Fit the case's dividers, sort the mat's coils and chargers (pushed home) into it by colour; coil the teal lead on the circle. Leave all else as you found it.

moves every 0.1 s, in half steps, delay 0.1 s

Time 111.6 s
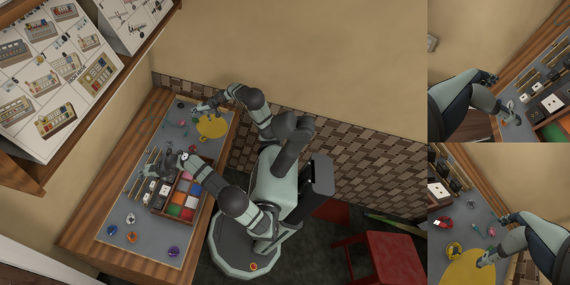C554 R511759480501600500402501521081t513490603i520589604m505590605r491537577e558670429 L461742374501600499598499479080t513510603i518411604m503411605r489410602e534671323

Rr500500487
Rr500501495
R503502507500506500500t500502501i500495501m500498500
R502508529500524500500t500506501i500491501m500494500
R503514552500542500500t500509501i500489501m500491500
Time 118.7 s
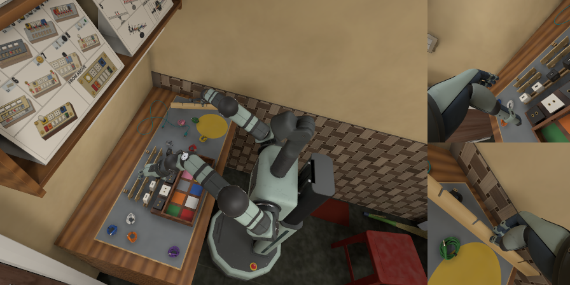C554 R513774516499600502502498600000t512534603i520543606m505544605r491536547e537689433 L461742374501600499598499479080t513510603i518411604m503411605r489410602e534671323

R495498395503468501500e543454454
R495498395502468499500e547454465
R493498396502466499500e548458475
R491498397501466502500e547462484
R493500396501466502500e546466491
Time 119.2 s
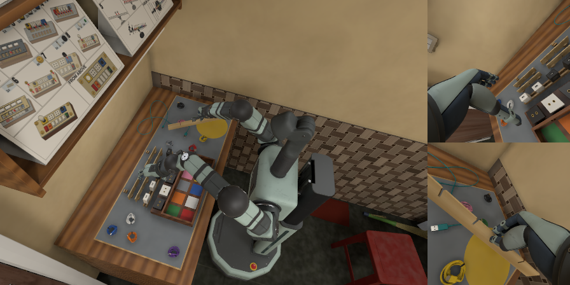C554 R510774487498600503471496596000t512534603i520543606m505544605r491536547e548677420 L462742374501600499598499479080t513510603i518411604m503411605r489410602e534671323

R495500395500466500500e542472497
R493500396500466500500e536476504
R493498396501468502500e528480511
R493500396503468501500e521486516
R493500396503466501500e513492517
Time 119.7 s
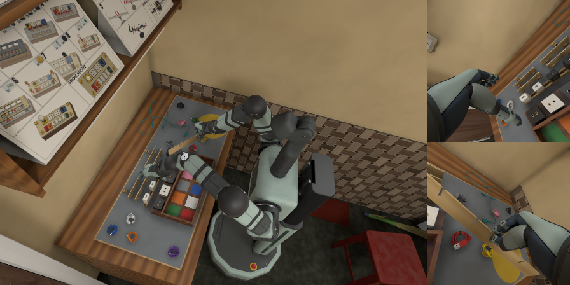C554 R508774459495600504442494581000t512534603i520543606m505544605r491536547e560669419 L461742374501600499598499479080t513510603i518411604m503411605r489410602e534671323

R492500394501466502500e503496518
R494500393500466500500e493500520
R494500393500468500500e483508517
R493500396501468502500e481512505
R493500396501468502500e477514496
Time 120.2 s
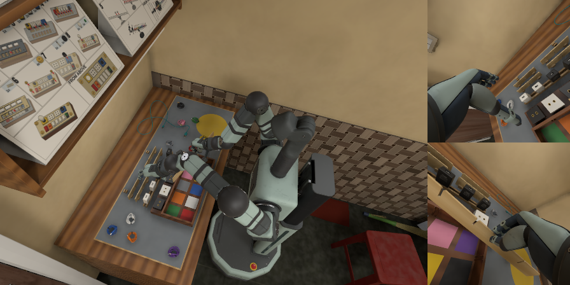C554 R505774430494600504420493559000t512534603i520543606m505544605r491536547e560668423 L461742374501600499598499479080t513510603i518411604m503411605r489410602e534671323

R495500395500468500500e474516493
R495500401500472500500e474518486
R495502412501474502500e473520485
R496512433501480502500e468526489
R498522456500488500500e469526486
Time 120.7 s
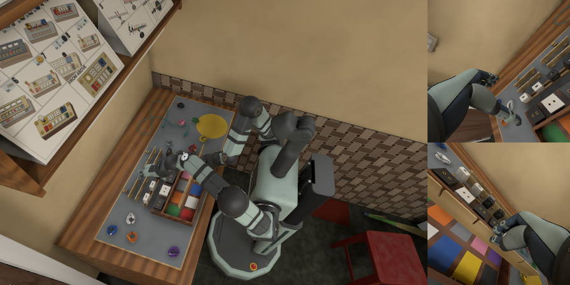C554 R503774403492600503406491534000t512534603i520543606m505544605r491536547e554673420 L461742374501600499598499479080t513510603i518411604m503411605r489410602e534671323

R500524478500494500500e477520485
R503520492
R502514499i495482491m498484490
R503508501
hold
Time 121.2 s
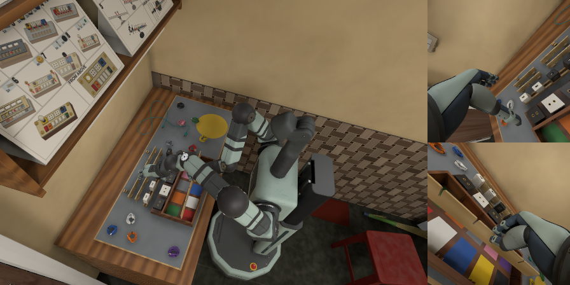C554 R502780397491600503405491529000t512534603i520543606m505544605r491536547e549677416 L461742374501600499598499479080t513510603i518411604m503411605r489410602e534671323

hold
hold
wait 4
R501500504
hold
hold
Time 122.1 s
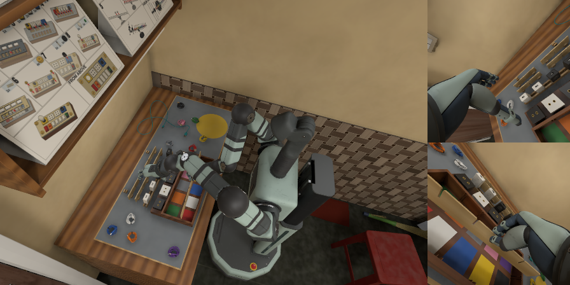C554 R502780397491600503405491529000t512534603i519542606m506544605r491536547e548678416 L461742374501600499598499479080t513510603i518411604m503411605r489410602e534671323

hold
R501498504495504508500
R499498509491510516500e489510498
R499500509492510514500e482514504
R500500504495506508500e483514506
hold
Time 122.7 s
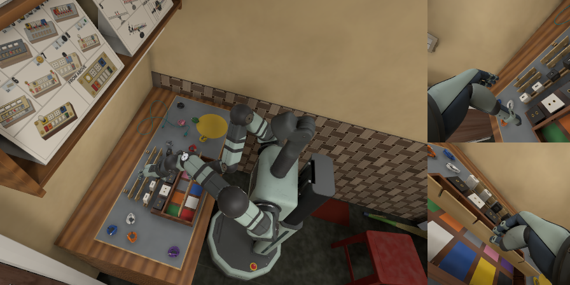C554 R502780398484599499407485534000t512534603i519542606m506544605r491536547e547679416 L461742374501600499598499479080t513510603i518411604m503411605r489410602e534671323

hold
hold
R502500499
R502502499501502502500t507528485
R502506499
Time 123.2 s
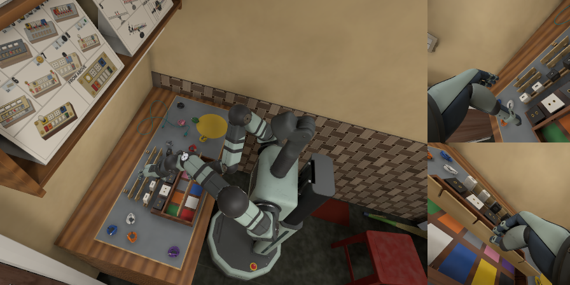C554 R501780398482598499408483535000t512534603i519542606m506544605r491536547e546680416 L461742374501600499598499479080t513510603i518411604m503411605r489410602e534671323

R502508499
R503510501e487512505
R503510501e483516511
R503506503e484514515
R505504507e486510514
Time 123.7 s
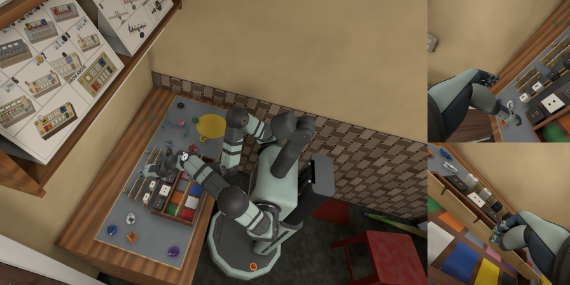C554 R501783398481598499408483536000t513534604i519543606m506543605r491536547e543683415 L461742374501600499598499479080t513510603i518411604m503411605r489410602e534671323

R504504505
R503504501502500499500
R502506499504500499500
R502506499504500499500
R502506499
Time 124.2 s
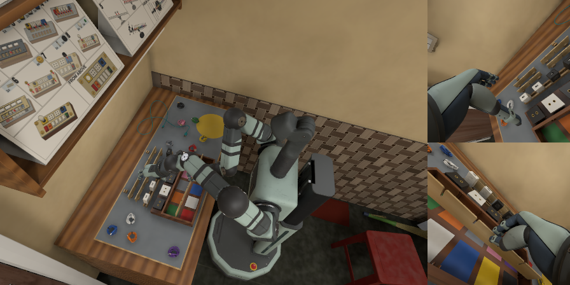C554 R501785398482598501408483536000t513534604i519543606m506543605r491536547e541685416 L461742374501600499598499479080t513510603i518411604m503411605r489410602e534671323

R501506497502500499500
hold
hold
hold
R503508501e489512504
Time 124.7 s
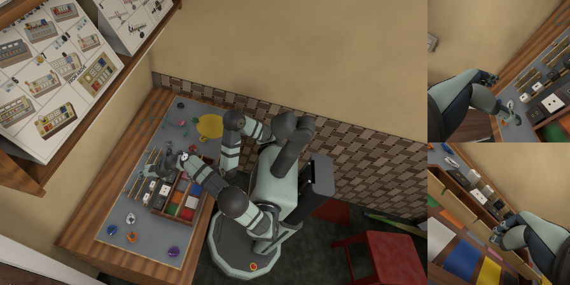C554 R501786398483598502408483535000t513534604i519543606m506543604r491536547e541686414 L461742374501600499598499479080t513510603i518411604m503411605r489410602e534671323

R503518501e480524503
R501522502t505528485i495483491e477528502
R501524502e479530501
R502522499e482526498
R504518499
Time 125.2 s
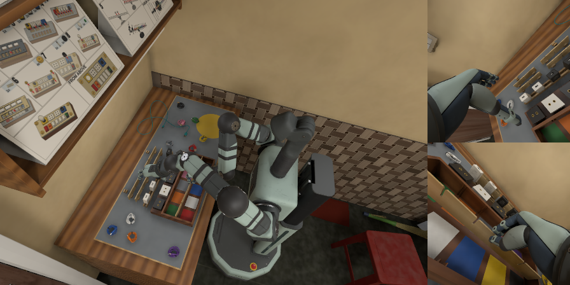C554 R501791398483598502408483535000t513533604i521542605m506543604r491536547e537691414 L461742374501600499598499479080t513510603i518411604m503411605r489410602e534671323

R503510501
R503506501
hold
hold
hold
R503500501
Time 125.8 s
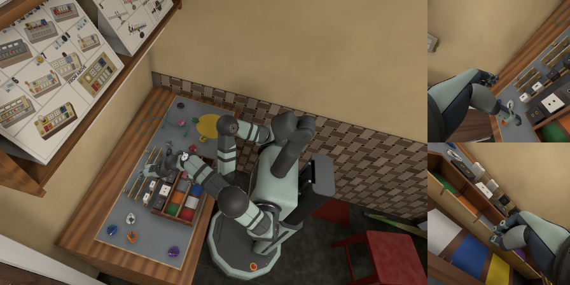C554 R501793398482598502408483535000t513533604i521542605m506543604r491536547e535694413 L461742374501600499598499479080t513510603i518411604m503411605r489410602e534671323

hold
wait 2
Rt503518492i496490495m498491494
Rt500503499i499498499m500498499
Rt500499500i500501500m501500500
Rm502500500
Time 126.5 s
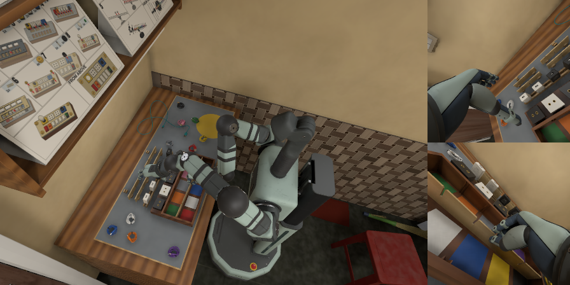C554 R501793398482598502408483535000t513533604i521543605m503544605r491536547e535694413 L461742374501600499598499479080t513510603i518411604m503411605r489410602e534671323

Rt500499500i500501500m501501500
hold
Rt500497500i500504500m501504500
Rt500493500i500511500m500508500r500499503
Rt500493500i500508500r500499504
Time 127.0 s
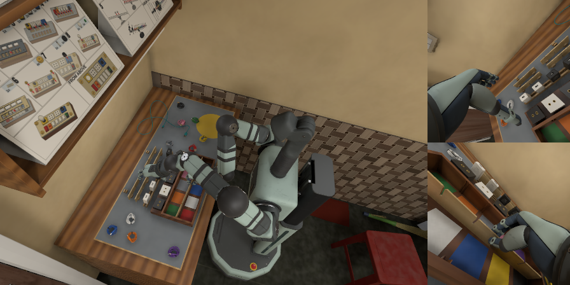C554 R501793398482598502408483535003t513530604i521545606m506546605r491536547e535694413 L461742374501600499598499479080t513510603i518411604m503411605r489410602e534671323

Rt500496500i499505499r500499504
Rt500500501m499502500r500499505
Rt500501500i499500500r500499504
Rr500499504
hold
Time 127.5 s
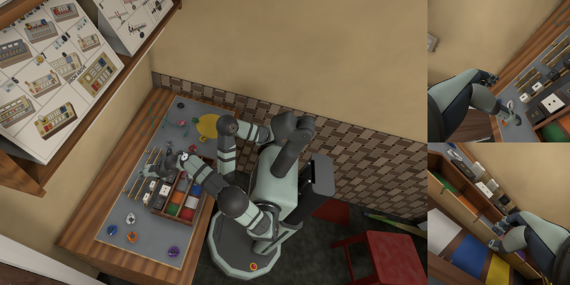C554 R501793398482598502408483535016t513525605i520553605m505553605r491534553e535694413 L461742374501600499598499479080t513510603i518411604m503411605r489410602e534671323

R500490500
R500468500
R499444503
R496428506
R479428517499500498500
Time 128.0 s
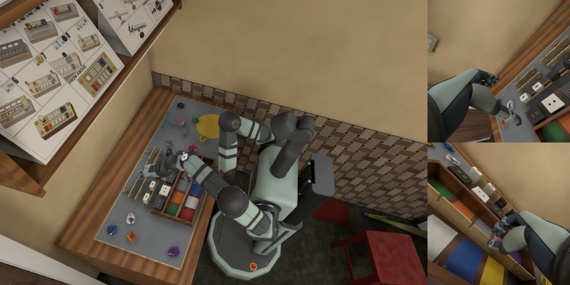C554 R501787398482598502408483535015t513525604i520553605m505553605r491533556e538688417 L461742374501600499598499479080t513510603i518411604m503411605r489410602e534671323

R448450532500498496500
R423472546500496494500
R414488554499496492500
R412496555501498491500e485528568
R414498554501498491500
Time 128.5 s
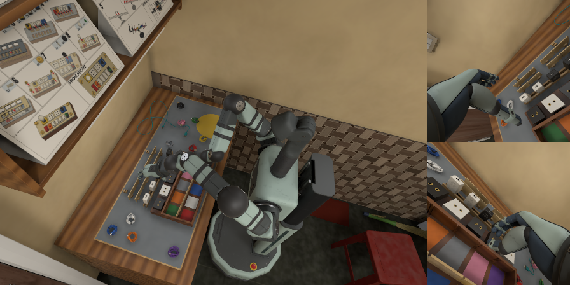C554 R485776407488599501407488534015t513525604i520553605m505553605r491533556e541684436 L461742374501600499598499479080t513510603i518411604m503411605r489410602e534671323

R414496554499496492500
R414496554499496492500
R415502551502496493500
R421512547502496493500
R439524536
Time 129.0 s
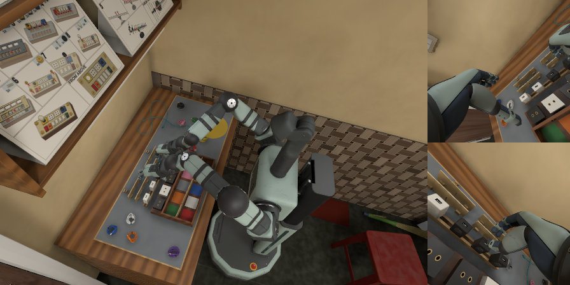C554 R461776422497600501405497531015t513525604i520553605m505553605r491533556e536692445 L461742374501600499598499479080t513510603i518411604m503411605r489410602e534671323

R464534522499498498500
R483536513
R495528504500500500500
R501520502
R500510500
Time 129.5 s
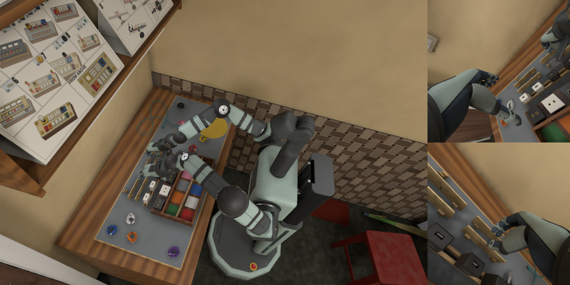C554 R451784428500600500404500529015t513525604i520553605m505553605r491533556e531701444 L461742374501600499598499479080t513510603i518411604m503411605r489410602e534671323

R502504499
hold
hold
hold
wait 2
R504512499
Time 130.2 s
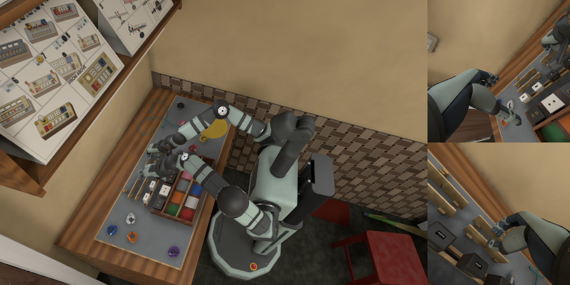C554 R451786428500600501404500529015t513525604i520553605m505553605r491533556e530702444 L461742374501600499598499479080t513510603i518411604m503411605r489410602e534671323

R503526497
R503530497
R502528499
R504528500
R504524500
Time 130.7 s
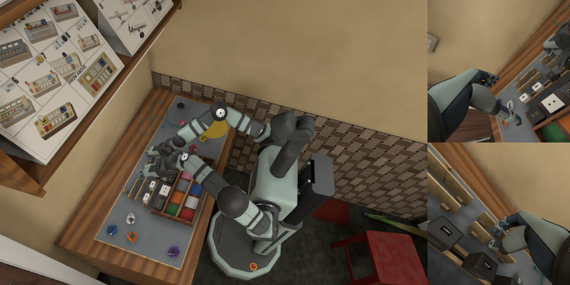C554 R451792427500600501404500529015t513525604i520553605m505553605r491533556e529706443 L461742374501600499598499479080t513510603i518411604m503411605r489410602e534671323

R502516499
hold
hold
hold
Rt500502500i500496500m500497500
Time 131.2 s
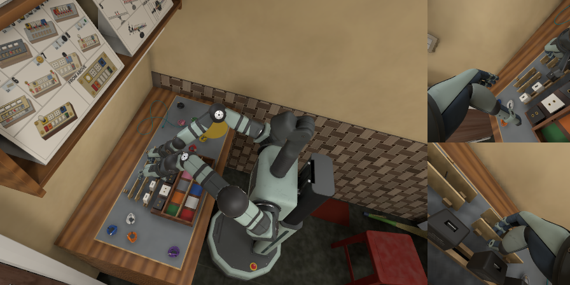C554 R451796427500600501404500529015t513525604i520553605m505553605r491533556e528708443 L461742374501600499598499479080t513510603i518411604m503411605r489410602e534671323

Rt500504500i500495500m500496500
Ri500495500m500496500
Rt500504500i500494500m500495500
Rt500503500i500494500m500495500
Rt500503500i500494499m500495500
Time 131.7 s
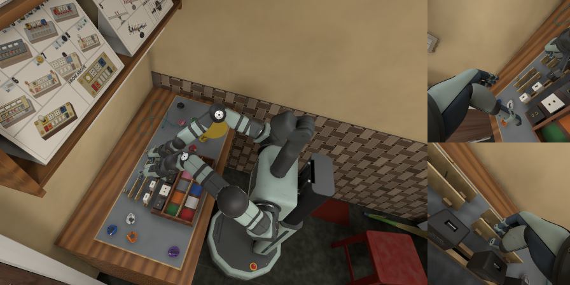C554 R451796427500600501404500529007t513529604i520547606m505549605r491533556e528708443 L461742374501600499598499479080t513510603i518411604m503411605r489410602e534671323

Rt500504500i500496499m500495500
Rt500504499i499496499m500498499
Rt502517493i497492497m499494496r500501498
Rt503527485i495486493m499489492r500500497
Rt504530483i495484491m499487491
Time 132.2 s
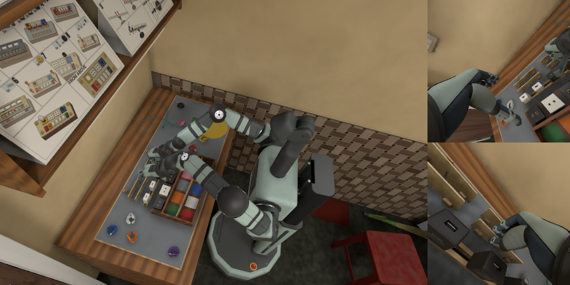C554 R451796427500600501404500529000t513532604i520543606m505544605r491534555e528708443 L461742374501600499598499479080t513510603i518411604m503411605r489410602e534671323

Rt504529484i494483491m500486492r500500498
Ri493484492m500487493r500500498
Rr500500498
Rr500500498
hold
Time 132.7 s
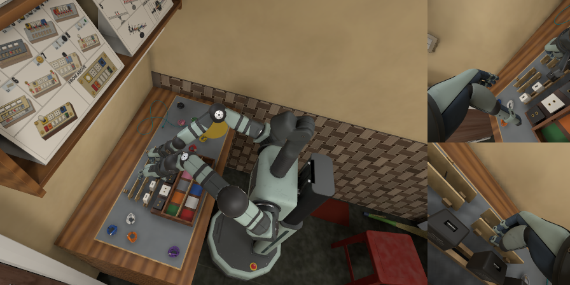C554 R451796427500600501404500529000t513533603i520543605m506543604r491534551e528708443 L461742374501600499598499479080t513510603i518411604m503411605r489410602e534671323

R504486500i495482491r500501498
R504462500
R502440499
R502430499i495483491r500501498
R510430498500494500500
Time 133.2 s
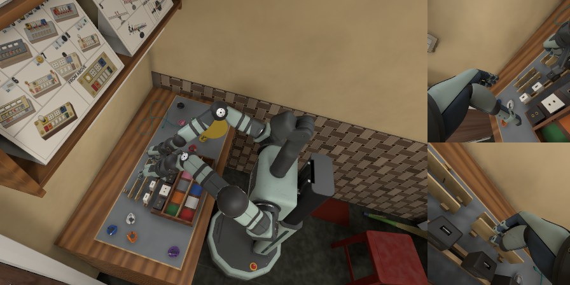C554 R451789427500600501404500529000t513533604i520542606m506543604r491535549e530703443 L461742374501600499598499479080t513510603i518411604m503411605r489410602e534671323

R525434497500484500500e528460528
R547450495500470500500
R570474493499452503500
R584490492500442504500
R588496490499440503500
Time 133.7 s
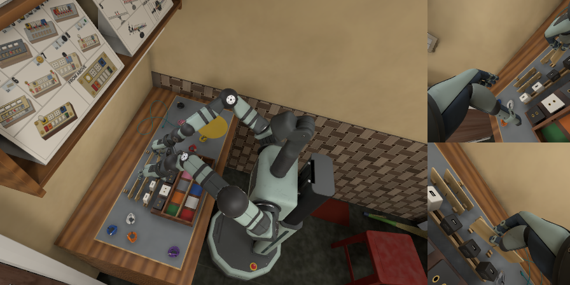C554 R461775426499600500400499507000t513533604i520542605m506543604r491536547e540692454 L461742374501600499598499479080t513510603i518411604m503411605r489410602e534670323

R586498489499440503500
R582500490499438503500
R582500490499438503500e550514564
R582500490499438503500e547516557
R582500490499440503500e543514546
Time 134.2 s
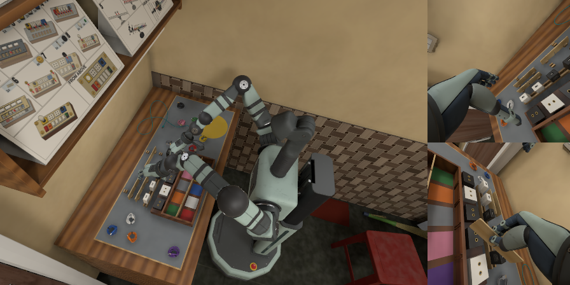C554 R484774423496600498413495450000t513533604i520542605m506543604r491535547e555690473 L461742374501600499598499479080t513510603i518411604m503411605r489410602e534671323

R582498490501440502500e538512537
R584500490500440500500
R582502490500442500500
R571506490501450502500
R550516492501466502500
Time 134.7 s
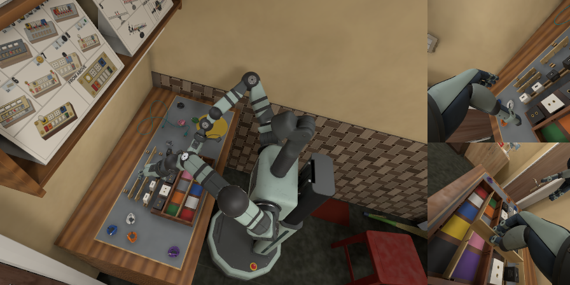C554 R506775421496600494454493411000t513533604i520542605m506543604r491535547e566693483 L461742374501600499598499479080t513510603i518411604m503411605r489410602e534671323

R530524495500480500500
R514524497
R504518499
R502510499500500500500
R502504499
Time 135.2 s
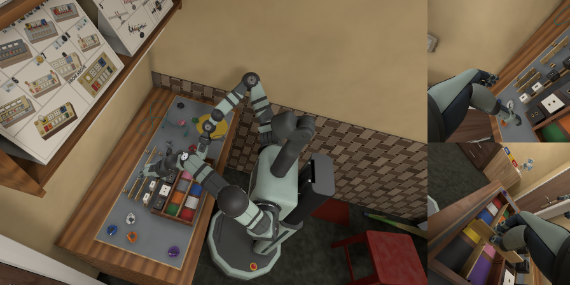C554 R514780420497600493471492405000t513533604i520542605m506543604r491536547e566695485 L461742374501600499598499479080t513510603i518411604m503411605r489410602e534671323

hold
hold
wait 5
R503498497
hold
hold
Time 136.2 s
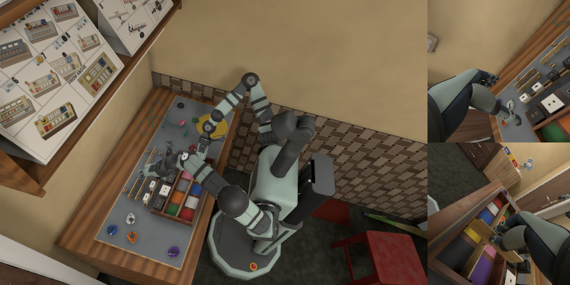C554 R514780419497600493471492405000t513533604i520542605m506543604r491536547e565695485 L461742374501600499598499479080t513510603i518411604m503411605r489410602e534671323

R501500497
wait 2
R502506495499502503500
R503512492498504505500
R502512495
R501510497
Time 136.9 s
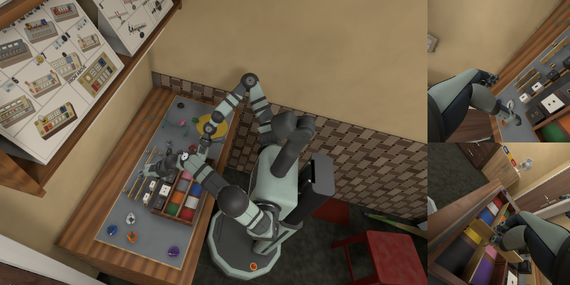C554 R514782418494600492469491405000t513533604i520542605m506543604r491535547e565696485 L461742374501600499598499479080t513510603i518411604m503411605r489410602e534671323

R502508499
R504506499
R506504498
R507504497
R506502498499500498500
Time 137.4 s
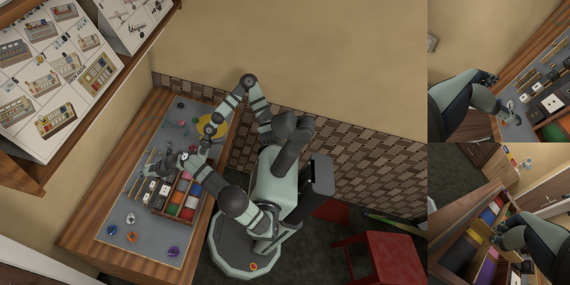C554 R515785418494600492469491405000t513533604i520542605m506543604r491536547e564697485 L461742374501600499598499479080t513510603i518411604m503411605r489410602e534671323

R504502499499500496500
R501504497498500494500t506529484i495484492r500501500
R501506497500500494500
R501508497500500494500
R500506500499500496500
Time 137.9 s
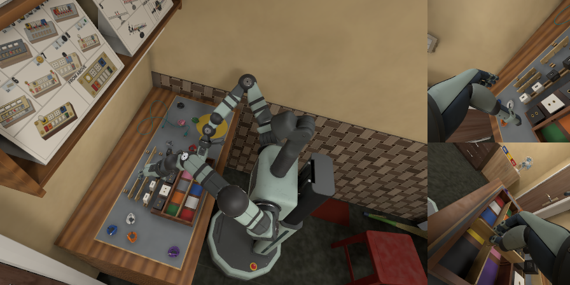C554 R514786418498600491469491405000t513533604i520542605m506543604r491536547e563698485 L461742374501600499598499479080t513510603i518411604m503411605r489410602e534671323

R500502500
R502500499499500498500
hold
hold
R501508497
